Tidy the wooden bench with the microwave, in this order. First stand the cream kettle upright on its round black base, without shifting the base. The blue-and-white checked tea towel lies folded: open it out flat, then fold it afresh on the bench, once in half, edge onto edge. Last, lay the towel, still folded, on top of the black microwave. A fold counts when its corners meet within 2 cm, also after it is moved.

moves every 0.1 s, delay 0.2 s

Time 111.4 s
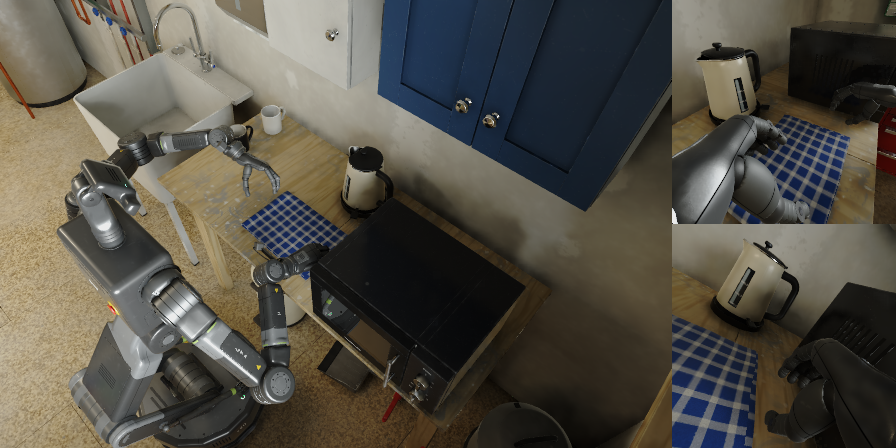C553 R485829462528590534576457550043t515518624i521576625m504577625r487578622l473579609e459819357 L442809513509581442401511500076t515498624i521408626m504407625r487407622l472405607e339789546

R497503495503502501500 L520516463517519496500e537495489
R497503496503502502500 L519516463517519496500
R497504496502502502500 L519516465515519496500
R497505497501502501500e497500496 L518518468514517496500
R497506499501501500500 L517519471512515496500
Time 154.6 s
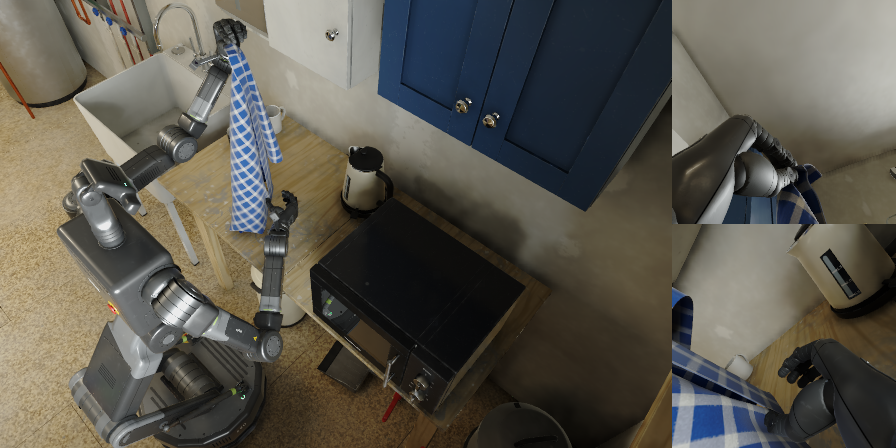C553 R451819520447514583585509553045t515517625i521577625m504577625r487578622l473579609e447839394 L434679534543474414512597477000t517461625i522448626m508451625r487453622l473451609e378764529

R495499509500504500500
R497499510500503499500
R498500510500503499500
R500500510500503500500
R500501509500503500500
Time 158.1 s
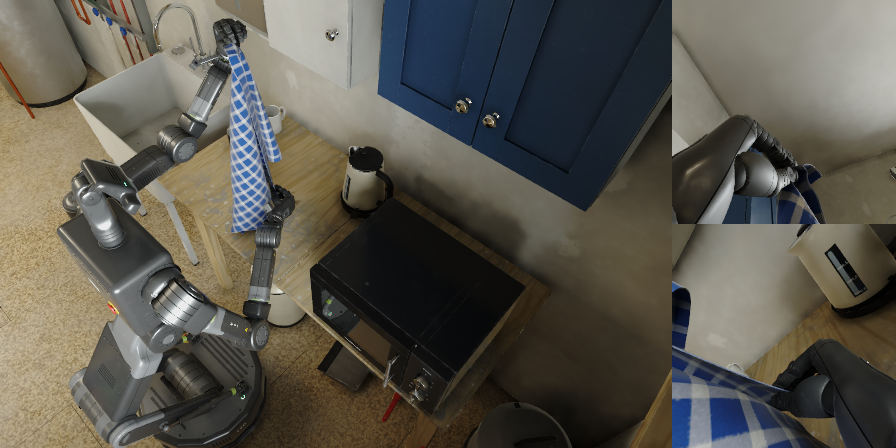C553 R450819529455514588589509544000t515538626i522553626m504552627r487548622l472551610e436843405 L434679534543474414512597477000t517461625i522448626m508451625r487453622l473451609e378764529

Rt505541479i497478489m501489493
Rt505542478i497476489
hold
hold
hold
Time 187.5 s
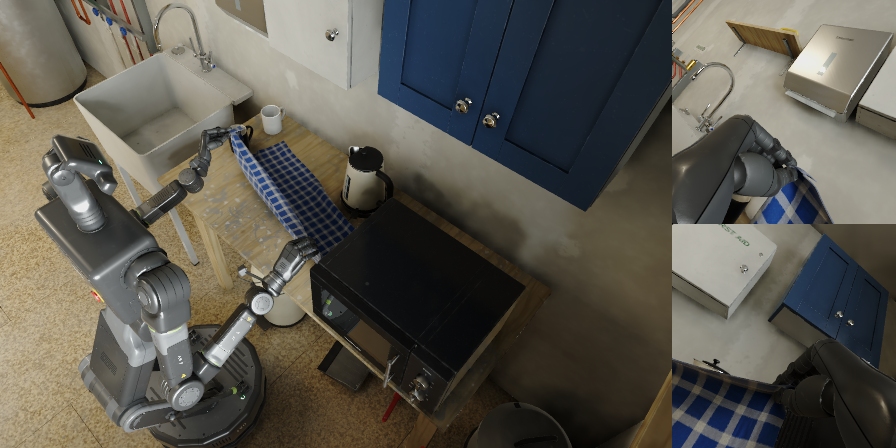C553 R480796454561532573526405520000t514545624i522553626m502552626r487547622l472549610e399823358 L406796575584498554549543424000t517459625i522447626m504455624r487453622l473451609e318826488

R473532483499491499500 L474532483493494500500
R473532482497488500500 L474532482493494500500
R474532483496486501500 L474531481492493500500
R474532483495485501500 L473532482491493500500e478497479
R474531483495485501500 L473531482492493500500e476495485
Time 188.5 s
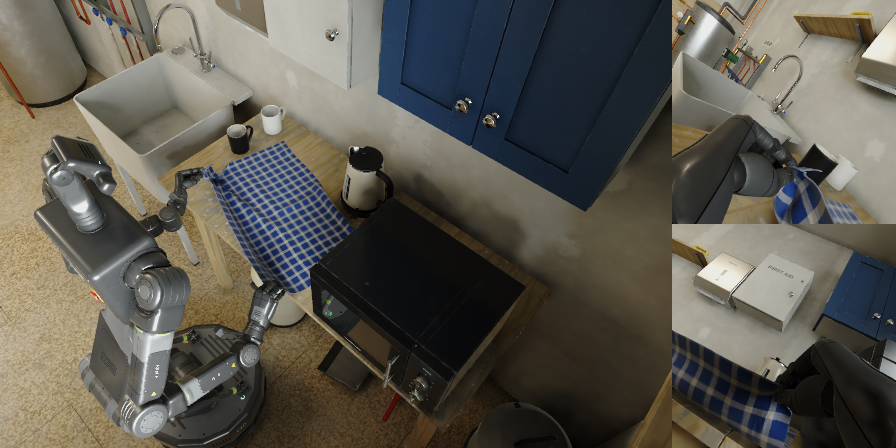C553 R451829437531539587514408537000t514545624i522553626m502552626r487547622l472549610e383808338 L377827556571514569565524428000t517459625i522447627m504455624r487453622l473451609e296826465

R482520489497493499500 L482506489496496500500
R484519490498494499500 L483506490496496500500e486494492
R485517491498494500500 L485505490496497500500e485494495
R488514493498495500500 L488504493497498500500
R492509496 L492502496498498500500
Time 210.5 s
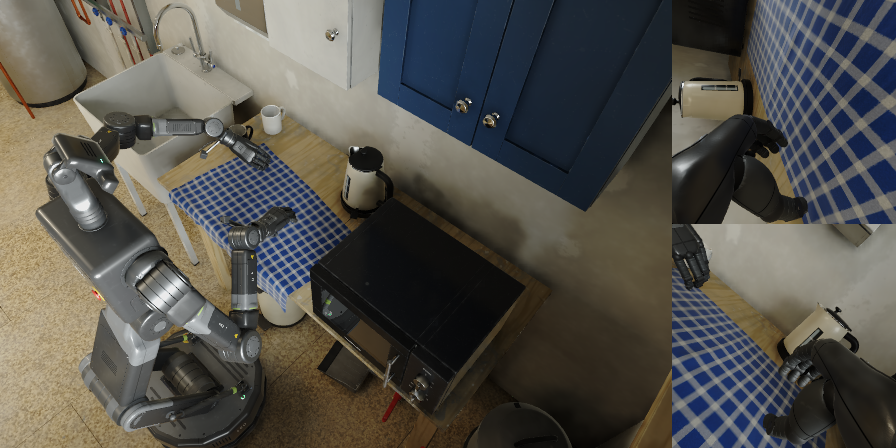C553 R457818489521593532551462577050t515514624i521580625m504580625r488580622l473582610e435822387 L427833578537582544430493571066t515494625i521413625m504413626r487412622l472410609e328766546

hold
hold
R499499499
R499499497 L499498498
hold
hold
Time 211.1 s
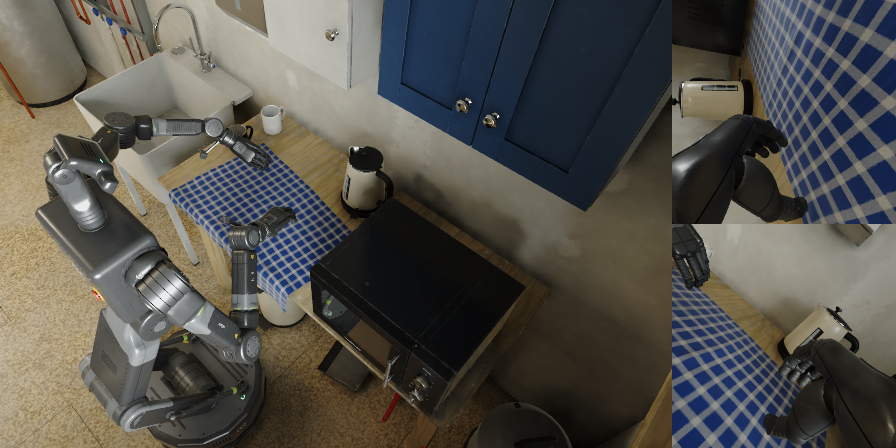C553 R457819489521593532551462577050t515514624i521580625m504580625r488580622l473582610e435822387 L427833578537582545430493571066t515494625i521413625m504413626r487412622l472410609e328766546

L499498499
hold
hold
R506503508 L500499498
R514508519 L500501498
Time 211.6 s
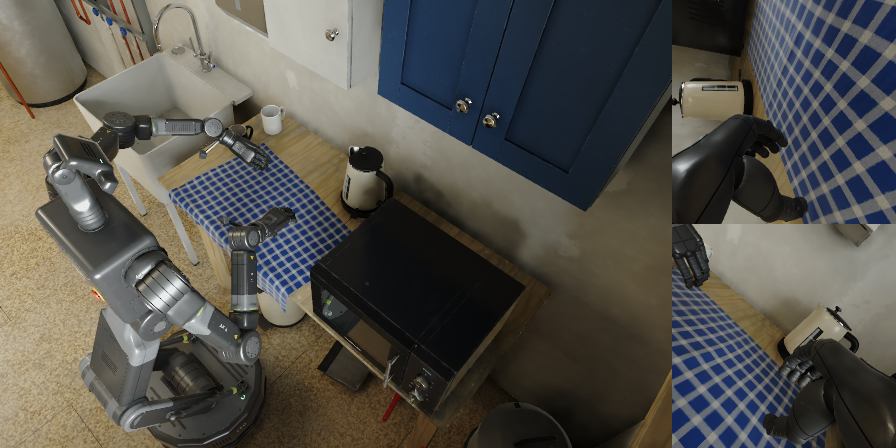C553 R457819489521593532551462577050t515514624i521580625m504580625r488580622l473582610e434822386 L426833578537582545430493571066t515494625i521413625m504413626r487412622l472410609e327765546

R523515532 L500503499
R530520541 L500504500
R534522546 L500504500
R535522547 L500505499
R533521545 L500505499
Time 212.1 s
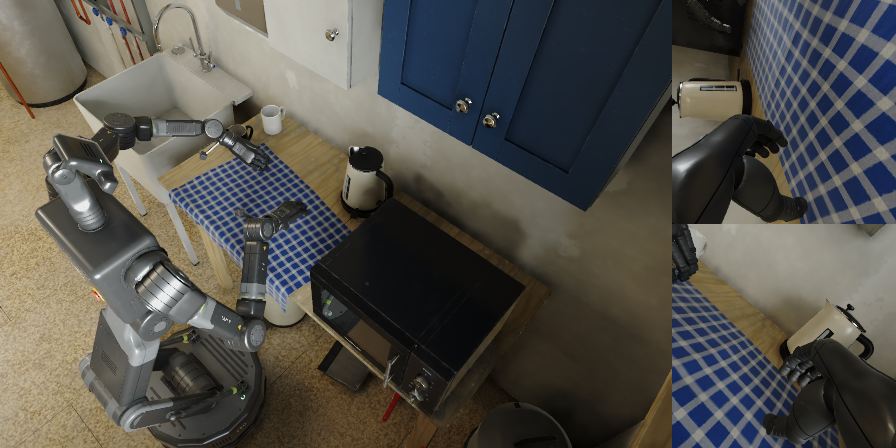C553 R467826503521593531551463577050t515514624i521580625m504580625r488580622l473582610e437821395 L426835578537582545430493571066t515494625i521413625m504413626r487412622l472410609e328766546

R530521541e515484534 L499505498
R521519529e516484522 L499508498
R512517515e510490511 L500511498
R505514505e502497505 L500511498
R502511500 L500509498
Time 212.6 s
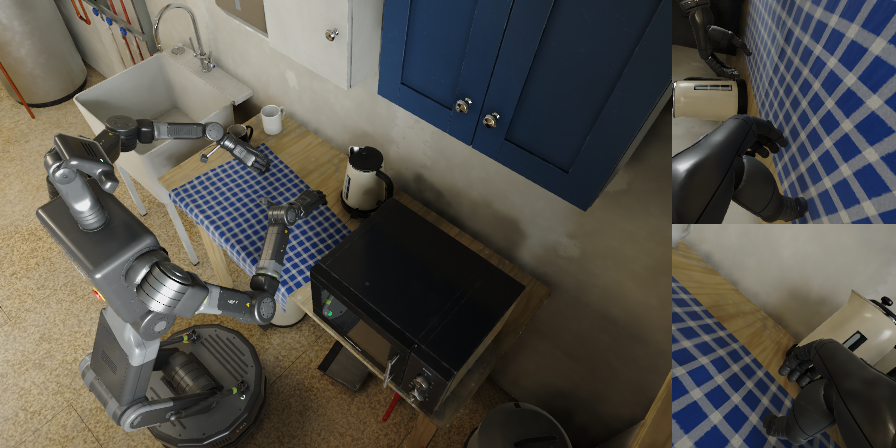C553 R481837523520593531551463577050t515514624i521580625m504580625r488580622l473582610e443814412 L426839578537582545430493571066t515494625i521413625m504413626r487412622l472410609e328768545

R502506499 L502505500
R504502499 L506501501
R507501500 L510500502
R510501501 L513500503
R512501501t499499500 L514500504
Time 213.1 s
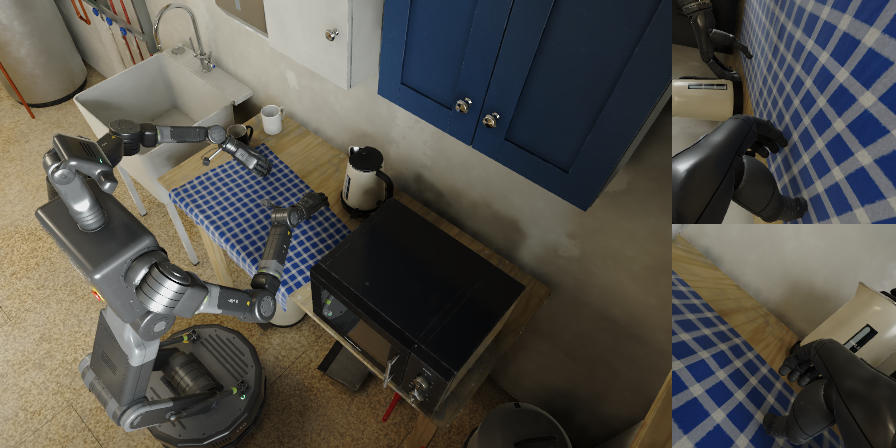C553 R483841524521593532551462577050t516515624i521580625m504580625r488580622l473582610e444814413 L428842578537582545430493571066t515494625i521413625m504413626r487412622l472410609e330772544

R511501500 L514500503
R511500499t498499500 L514500503
R511500500 L513500504
R511500500 L513500504
R509500500 L512500503
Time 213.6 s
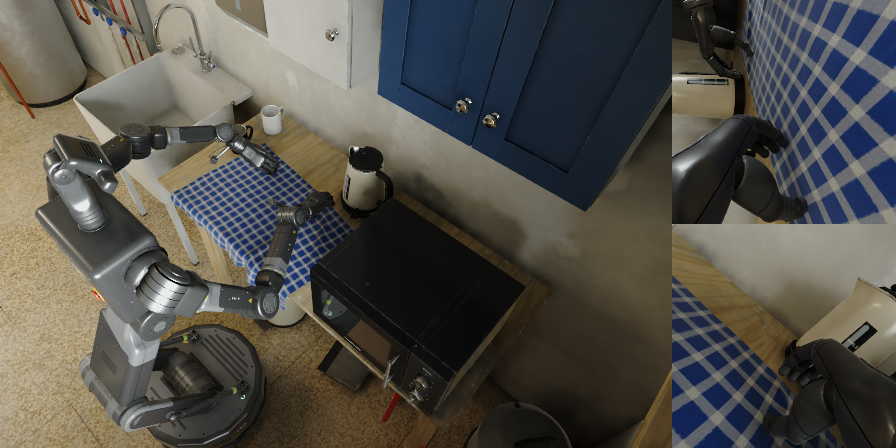C553 R488841525520593532552462577050t516515624i521580625m504580625r488580622l473582610e446812414 L435842581537582544430493571066t515494625i521413625m504413626r487412622l472410609e339773542

R506498499t498499500 L508497501
R503494499 L504493500
R500485498500499499500 L501484498
R496477499499497499500 L498476494499500501500e491483508
R490473503497492499500t501500500 L492470481497501502500e481474513
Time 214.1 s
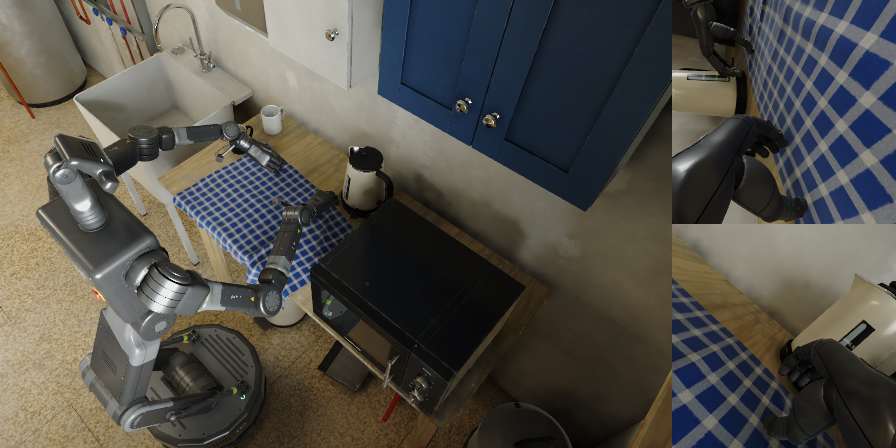C553 R491840525520593531552462577051t514514624i521580625m504580625r488580622l473582610e448810415 L439841582537582544430493571066t515494625i521413625m504413626r487412622l472410609e345774540

R484474509495487499500 L486470466495502504500
R481474513493483498500 L481470455494502505500
R479475516492481497500 L480470450493502506500
R479476517491479498500 L479470447492502506500e476471507
R479476517491479498500 L479470446492503507500e481470505
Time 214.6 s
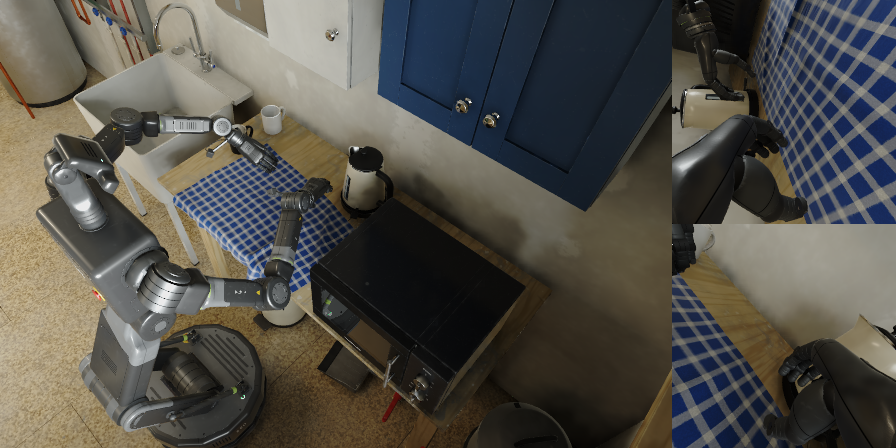C553 R484827529517595528534468588051t515514624i521580625m504580625r488580622l473582610e454804417 L433827568533586538432494573066t515494625i521413625m504413626r487412622l472410609e334762546

R484476515492479497500 L479472446492503507500e486474503
R489476515493478495500 L480474444491503508500e489477501
R497475514494478493500 L480477443491503509500
R501476513494478493500 L480479442491504509500
R504478512494478492500 L480482441491504509500e500485499
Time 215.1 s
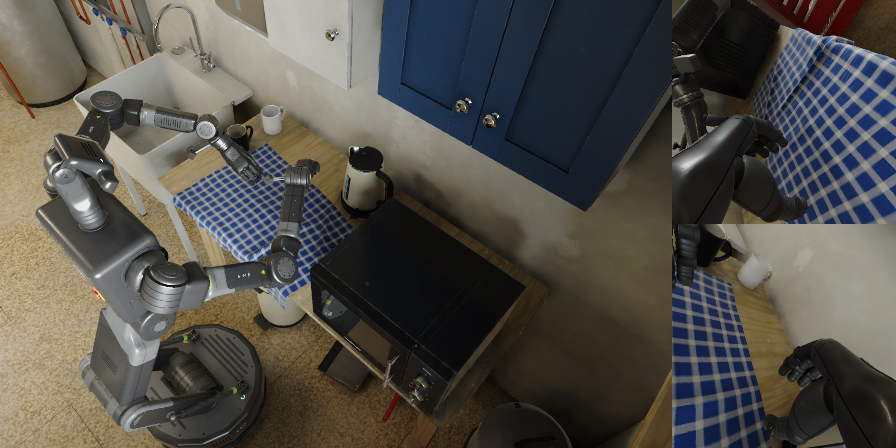C553 R476814539516597519493482598051t515514624i521580625m504580625r488580622l473582610e461786430 L421813537522595523436497577066t515494625i521413625m504413626r487412622l472410609e323745548

R503476513495477492500 L481481443491503509500
R504476512495477492500 L480481442491503510500
R504475512495479492500 L482480444492503509500
R503481509496482494500 L485484454493503507500e506489499
R501486507497487495500 L489489466494502505500
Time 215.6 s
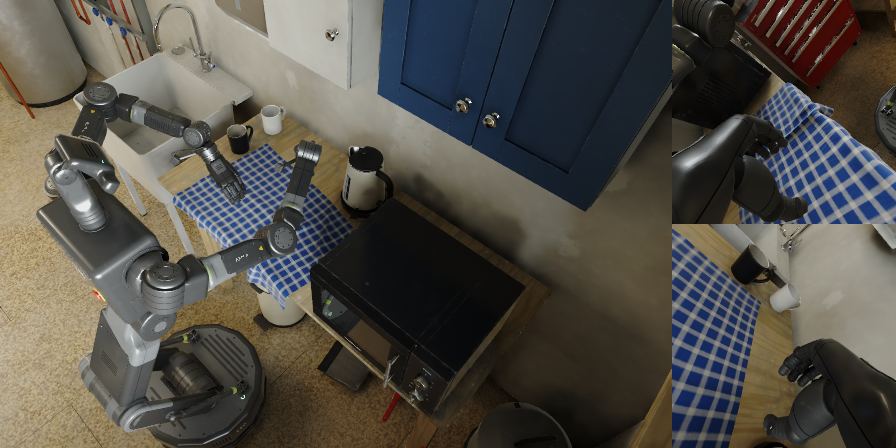C553 R479804545521596517457494590051t515514624i521580625m504580625r488580622l473582610e460773442 L412805511509599509441498581066t515494625i521413625m504413626r487412622l472410609e323739548

R501493502499493497500 L494494482497501503500
R500497500
hold
hold
hold
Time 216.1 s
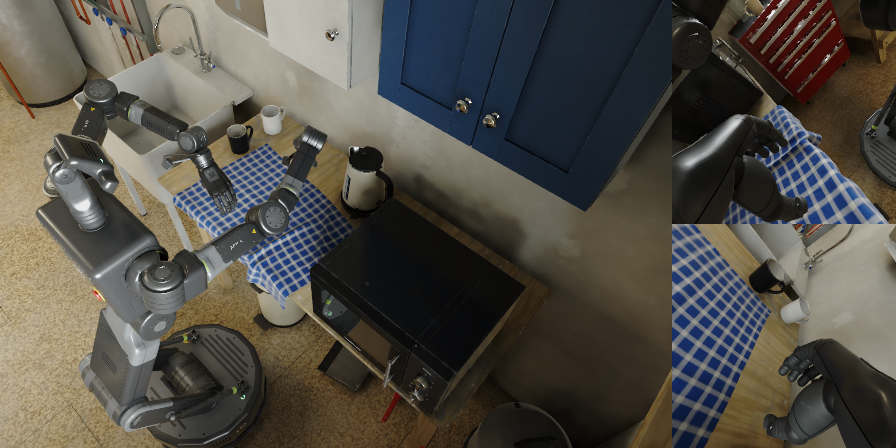C553 R479800548524596517443500582051t515514624i521580625m504580625r488580622l473582610e455761450 L407802499503600502443500582066t515494625i521413625m504413626r487412622l472410609e325736547

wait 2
R500499497
hold
L500499498
hold
R499499498
hold
Rt500495500i500506500m500506500r500506500l500506500 L501499503500499500500
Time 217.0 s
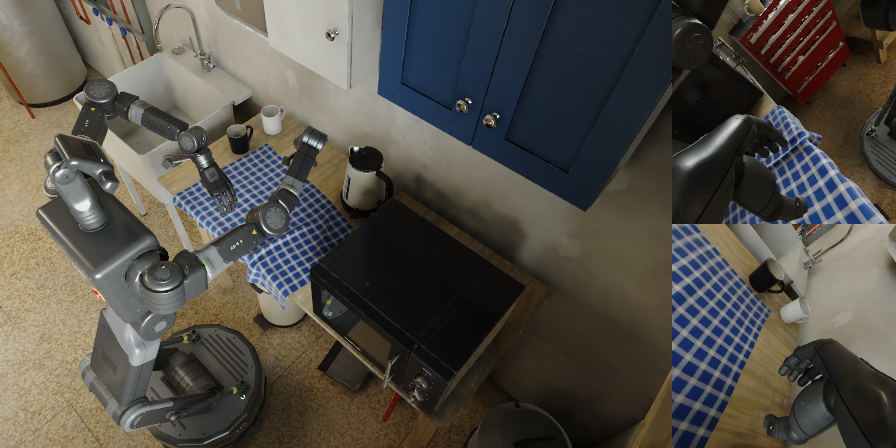C553 R479800547524596517444500583051t515514624i521580625m504580625r488580622l473582610e455762450 L408802499503600502443500582066t515494625i521413625m504413626r487412622l472410609e325736547

Rt500492500i500508500m500508500r500508500l500505500 L503499509499496499500
Rt500493500 L508498521499491499500
Ri500503500l500503499 L512498534499486498500
L517498547499482498500e490502501
L520498556499478497500e494500500
Rl500501500 L522497561499476497500e496500500
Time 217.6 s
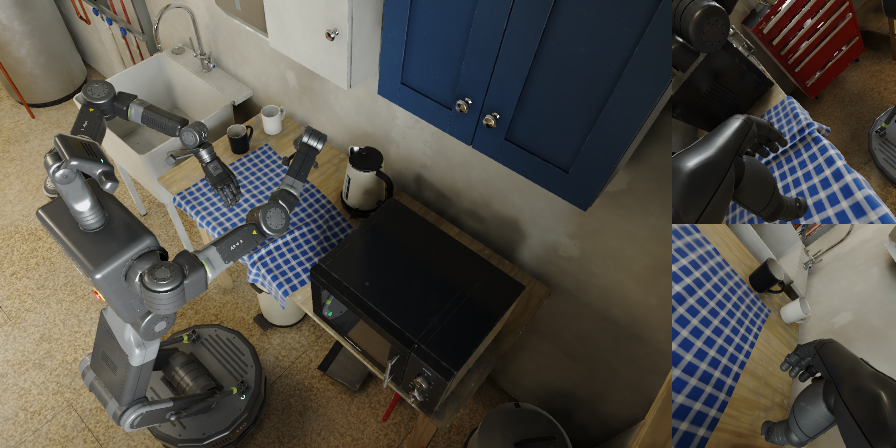C553 R479800547524596517444500583066t515507624i521587625m504587625r488588622l473587609e455762450 L411801507504600501434502575066t515494625i521413625m504413626r487412622l472410609e322737548

L522498562499475497500e499503500
L522497562499475496500e504503500
L523497562499475496500e508502500
L523496563499475496500e513502500
L523497562499475496500e519504500
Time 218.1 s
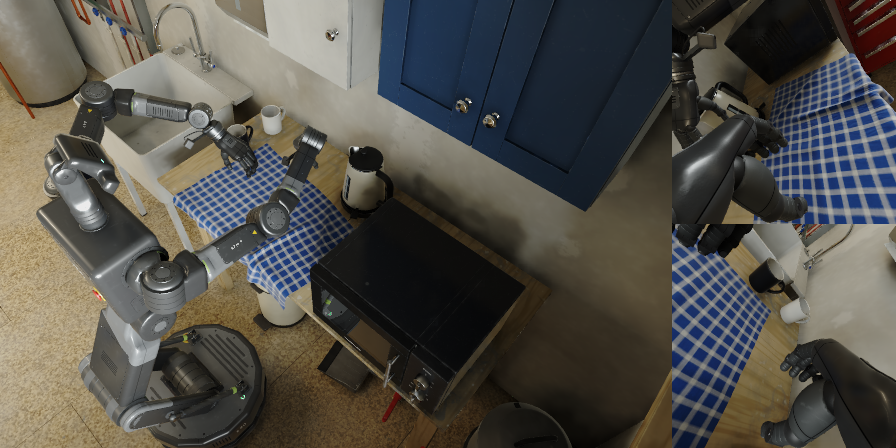C553 R479800548524596517444500583066t515506624i521587625m504587625r488588622l472590609e455763450 L422801538509600501410507542066t515494625i521413625m504413626r487412622l472410609e321738548

L523498562499474497500e523505499
L523498561499475497500e527504497
L522496558499476496500e533504497
L520498552499478497500e534507495
L516497540500483498500e529507494
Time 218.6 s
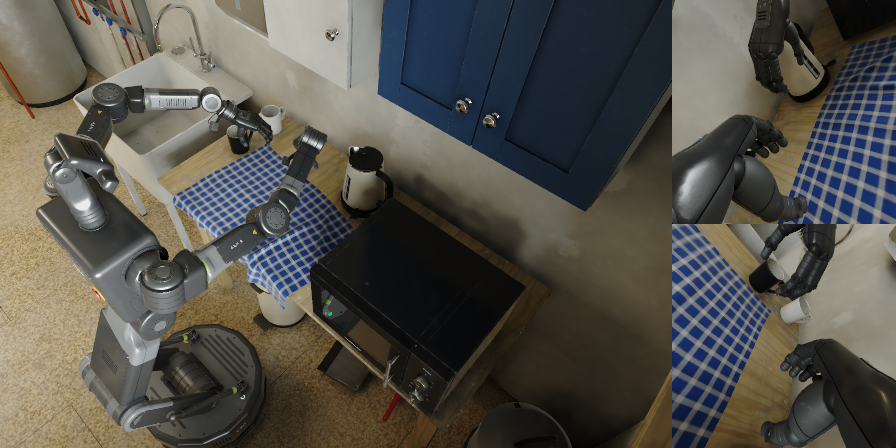C553 R479800548524596517444500583066t515506624i521587625m504587625r488588622l472590609e455762450 L433800571514599502401514499066t515494625i521413625m504413626r487412622l472410609e330740547

L511498527500488498500e523506495
L507497515501493498500
hold
hold
hold
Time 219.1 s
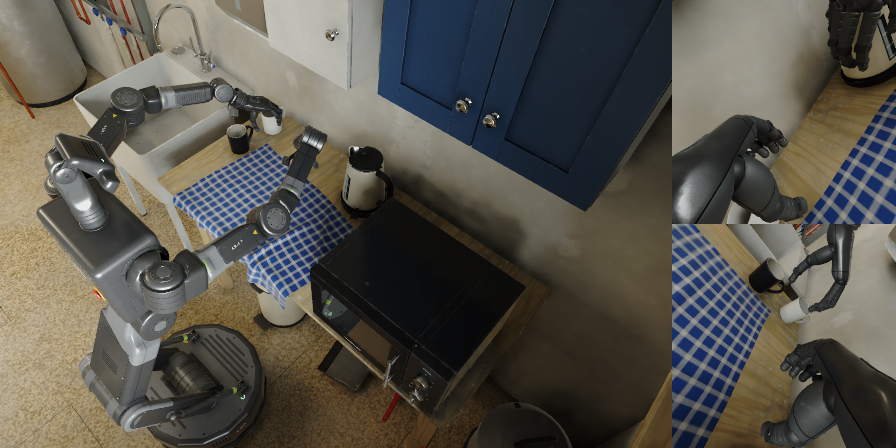C553 R479800548524596517444500583066t515506624i521587625m504587625r488588622l472590609e455762450 L440799591517599504406517472066t515494625i521413625m504413626r487412622l472410609e342742545

L500498498500500500500
hold
hold
hold
hold
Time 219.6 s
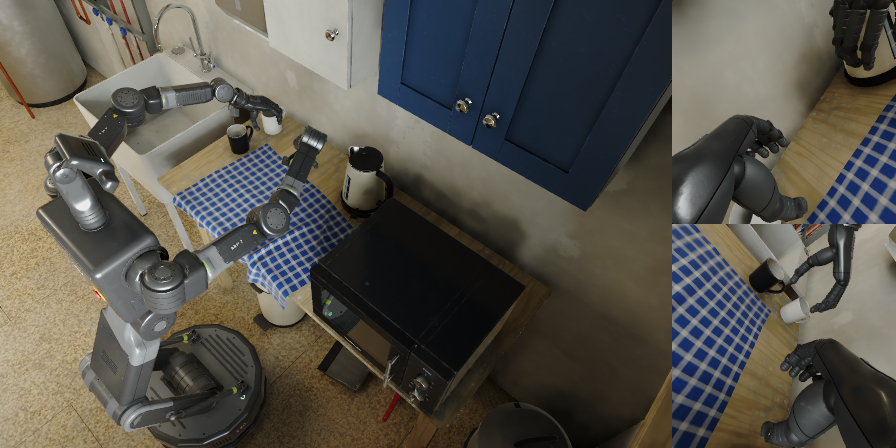C553 R479800548524596517444500583066t515506624i521587625m504587625r488588622l472590609e455762450 L440799591517598505406517472066t515494625i521413625m504413626r487412622l472410609e343742545

L500499497
hold
L500498497
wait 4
R500502497e497503503 L500503498e501514500
R500509497e496512504 L500509498e499529501
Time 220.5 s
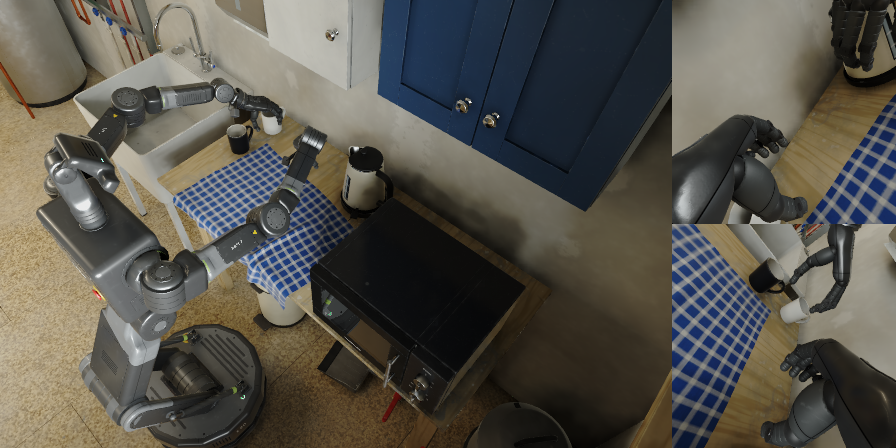C553 R479800548524596517444500583066t515506624i521587625m504587625r488588622l472590609e455762450 L441799591517598505406517472066t515494625i521413625m504413626r487412622l472410609e343742545

R499518498e496520504 L499518498e498541502
R499524498e496525504 L499524499e500546501
R499521498e497523504 L499521499e501539500
R499517498e498520503 L500517498e502531501
R500515498500500500500e500518503 L501514497500500500500e502526501
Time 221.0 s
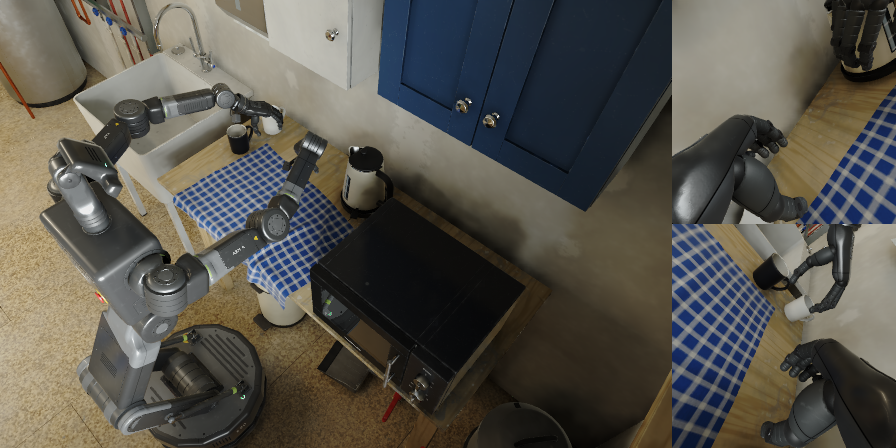C553 R479807547524596517444500583066t515506624i521587625m504587625r488588622l472590609e454770451 L441806591517598505406517472066t515494625i521413625m504413626r487412622l472410609e341756546

R500517498e501521503 L500517497e502528501
R500519498e501524503 L500518499e502531501
R500520498e501525502 L500520499e502533501
R500519498e501525502 L500519498e502531501
R500517498e502524502 L500517498e502528502
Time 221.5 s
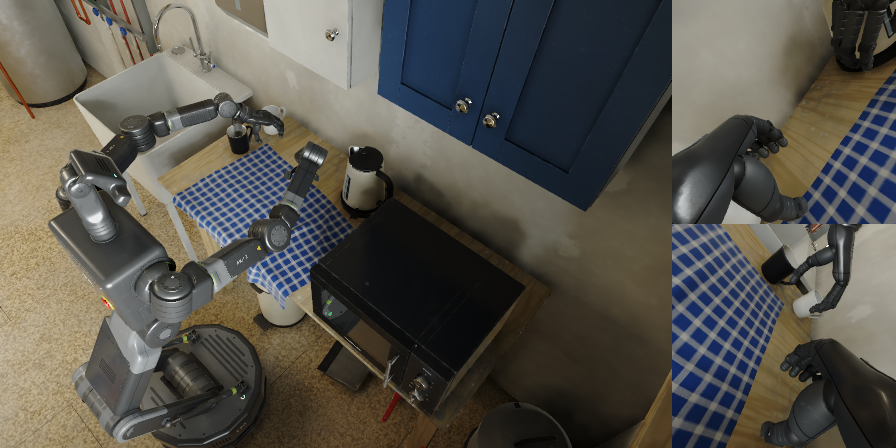C553 R479817547524596517443500582066t515506624i521587625m504587625r488588622l472590609e454782451 L441816591516599505406517472066t515494625i521413625m504413626r487412622l472410609e341771546

R500516498e502524502 L500517499e502529502
R500518498e503525502 L500518499e502531502
R499519498e503527502 L500519498e502534502
R499519498e503528503 L499518498e502534502
R499515499e503527503 L500514498e503534502
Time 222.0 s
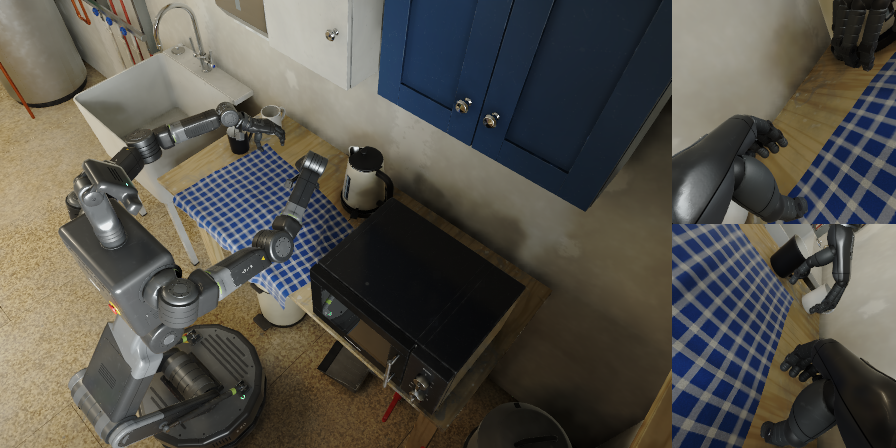C553 R479827547524596517443500582066t515506624i521587625m504587625r488588622l472590609e456795451 L441826591517598505406517472066t515494625i521413625m504413626r487412622l472410609e341787547

R500508498e504523504 L499508499e504531502
R500501498e502512503 L500501498e504521500
R500497498 L500497498e504508499
hold
hold
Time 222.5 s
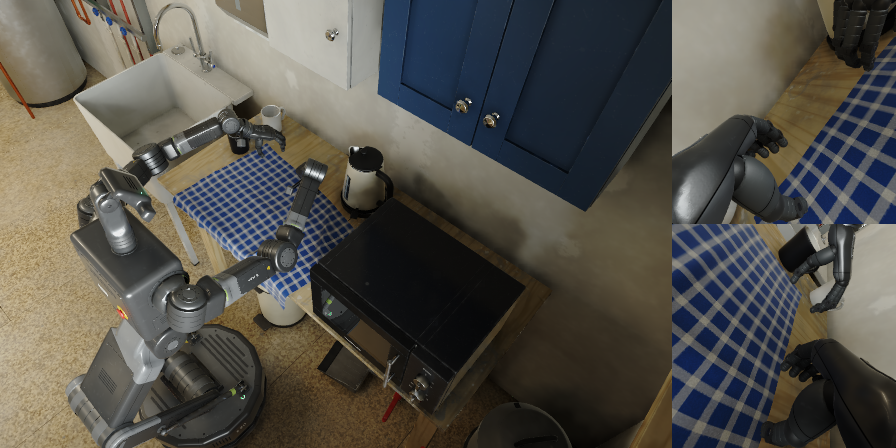C553 R479834547524596516444500583066t515506624i521587625m504587625r488588622l472590609e457808452 L441833591517599505406517471066t515494625i521413625m504413626r487412622l472410609e341802548

hold
L500501499
L500507498
L500513498
L500519498
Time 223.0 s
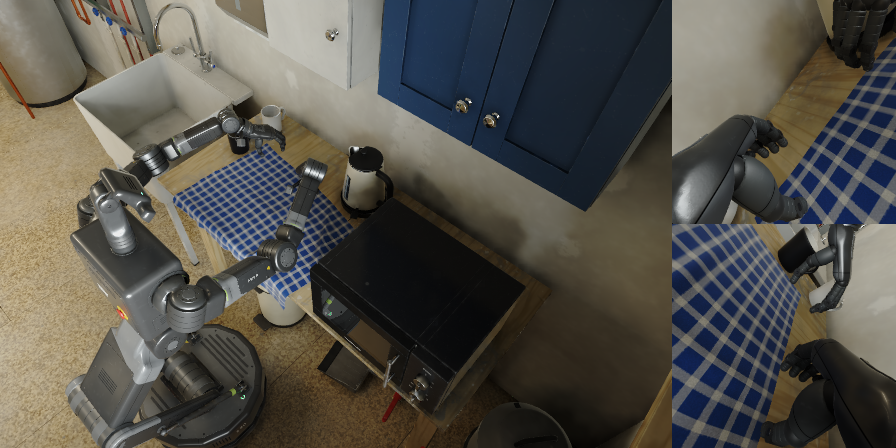C553 R479833547524596516444500583066t515506624i521587625m504587625r488588622l472590609e457808452 L441833591517599505406517471066t515494625i521413625m504413626r487412622l472410609e341803548

L500521498
L500517498
L500510498
hold
L499503498
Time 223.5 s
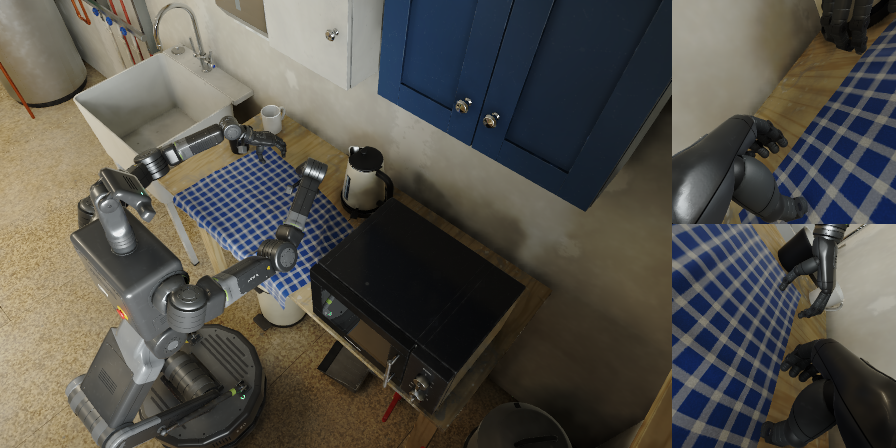C553 R479833547524596517443500583066t515506624i521587625m504587625r488588622l472590609e457808452 L441842591516599505406517472066t515494625i521413625m504413626r487412622l472410609e341807547

L500503499
hold
hold
hold
L501503500t501500500
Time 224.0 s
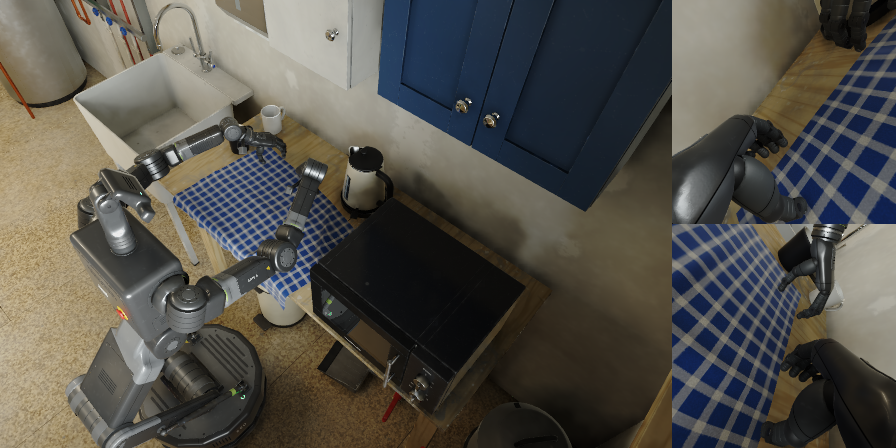C553 R479833547524596517444500583066t515506624i521587625m504587625r488588622l472590609e457808452 L441842590516599505406517472066t515494625i521413625m504413626r487412622l472410609e341807547

L503503503
L506503505
L508503507
L509503508
L510503509t499497500
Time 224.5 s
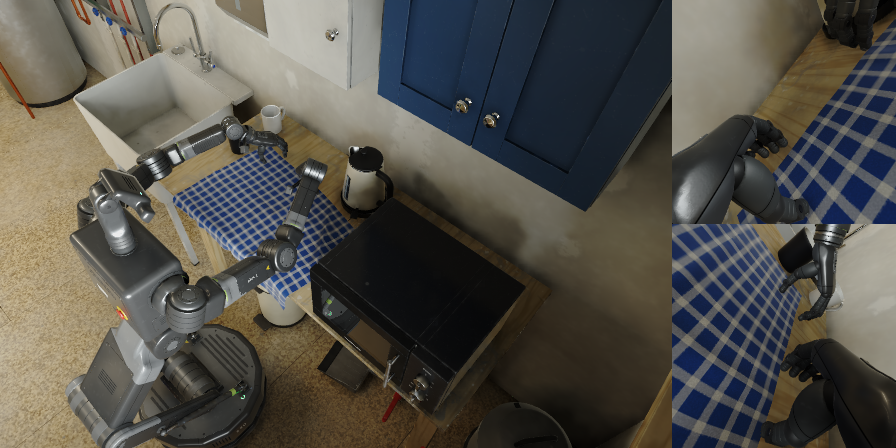C553 R479833547524596517444500583066t515506624i521587625m504587625r488588622l472590609e457808452 L442842592516599504406517471068t516496624i521413625m504413626r487412622l472410609e344806546

L510503509t499496500
L510503509
L509503509t499495500
L507503507
L505503504t498495500
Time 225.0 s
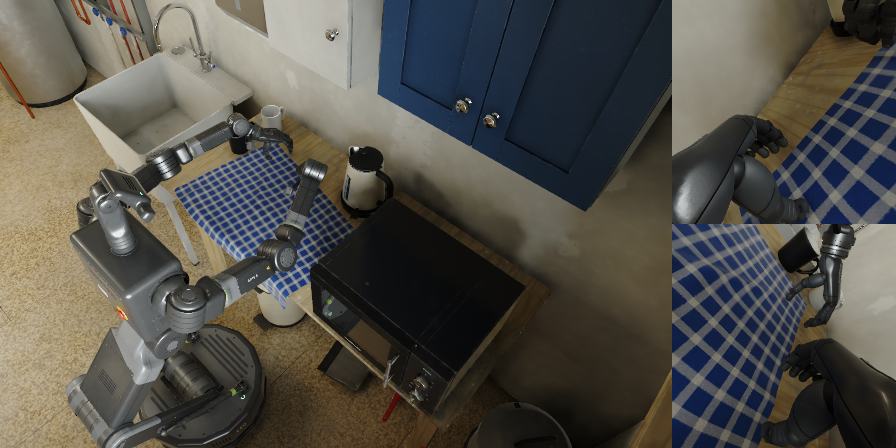C553 R479833547524596517444500583066t515506624i521587625m504587625r488588622l472590609e457808452 L447842597516599504406516471068t516495624i521413625m504413626r487412622l472410609e353803544

hold
hold
L499502500
hold
hold
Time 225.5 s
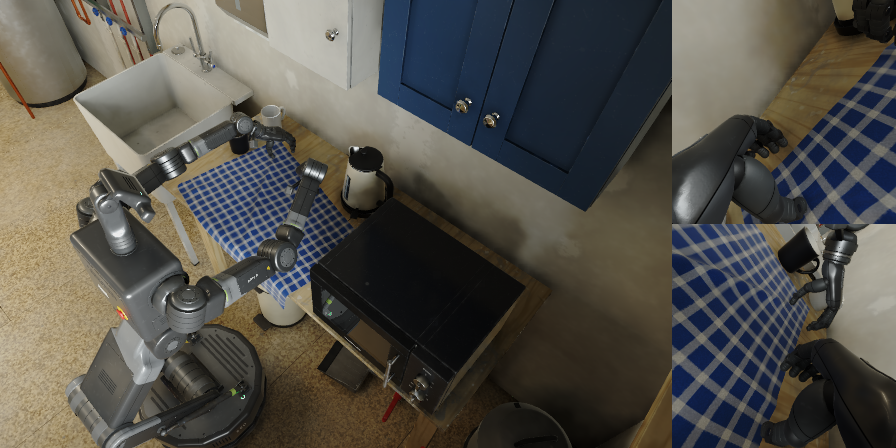C553 R479833547524596517444500583066t515506624i521587625m504587625r488588622l472590609e457808452 L449842598516599504406517471066t515493624i521413625m504413626r487412622l472410609e358801543

Lt499498501
hold
hold
Lt499499500
hold
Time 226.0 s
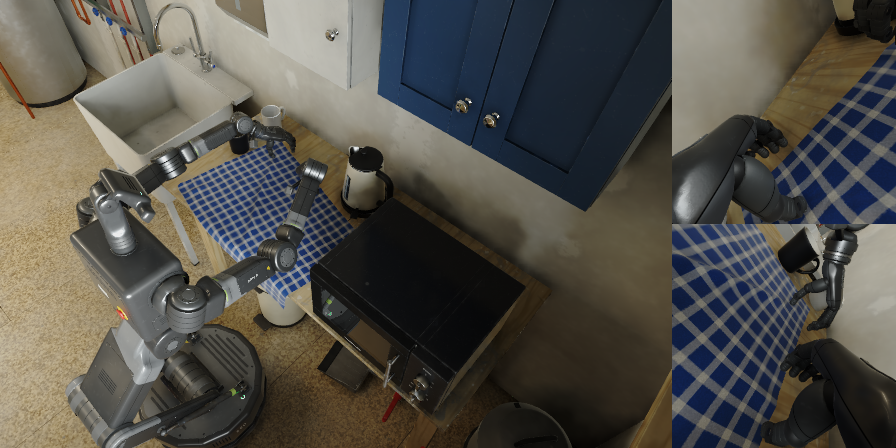C553 R479833547524596517444500583066t515506624i521587625m504587625r488588622l472590609e457808452 L449842599516599505406517471065t515493625i521413625m504413626r487412622l472410609e358801543

hold
L499503499
hold
Lt499500500
L499499499
L499493499
L498484498501501499500t500501500
L497474495501502499500
